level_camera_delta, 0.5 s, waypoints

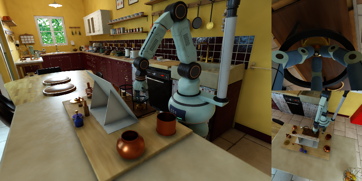R 12 392 866, -5 100 5, -96 -6 28, 11, tips 0 -14 146, 12 7 146, -12 7 147. Base. Camera 477, -1 34 94, 100 4 0

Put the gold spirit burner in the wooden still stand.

R501474500500500500501t500498500i500500501m500500500 B500500500
